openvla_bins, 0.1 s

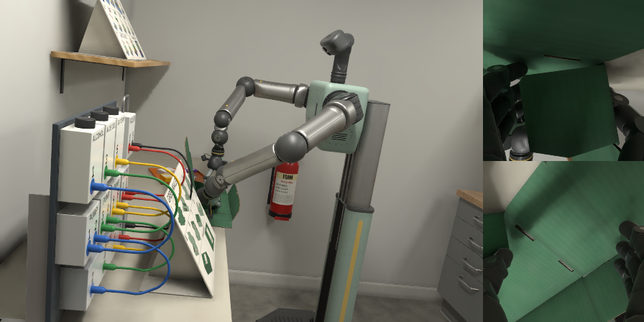R -129 117 2021, -13 97 21, 57 -10 81, 115, tips 0 -67 145, 23 66 147, 0 66 147, -23 66 146. L -162 169 1808, -27 33 90, -96 -5 -27, 74, tips 0 47 145, 23 -46 146, 0 -45 147, -23 -45 147. Base. Camera 1451, 13 -97 -21

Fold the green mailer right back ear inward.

127 128 127 128 128 128 237 128 127 128 128 128 128 128 128 128 128 128 128 128 128 128 128 128 128 148 128 128 128 128 128 128 128 128 128 128 128 128 128 128 128
